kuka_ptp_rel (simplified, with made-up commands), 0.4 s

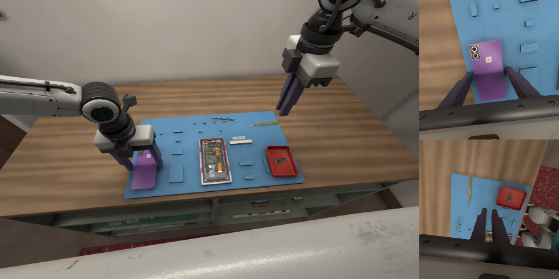R joints 93 53 -80 104 -85 102 -37, 447 -260 178, -1 0 -100, -100 3 1, 13. L joints 107 37 -125 114 94 -63 70, 400 165 31, 0 0 -100, -4 -100 0, 86. Torso joints 397. Base. Head -8 54. Camera 142 -10 496, 58 -8 -81, -13 -99 0

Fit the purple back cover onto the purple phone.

L: PTP_REL {A1 -0.08, A2 0.02, A3 -0.02, A4 0.07, A5 -0.14, A6 0.02, A7 0.10}
L: GRIP(61.1)
